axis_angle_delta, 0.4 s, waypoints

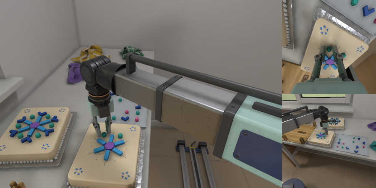R 685 233 75, 0 0 -100, -8 -100 0, 22. Base. Camera 208 379 538, 72 -44 -54, -51 -86 3

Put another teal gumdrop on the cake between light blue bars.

position: 12.6 -5.9 2.8; rotation: 0.02 0.01 1.00 7.3
base: 0.0 0.0 0.0
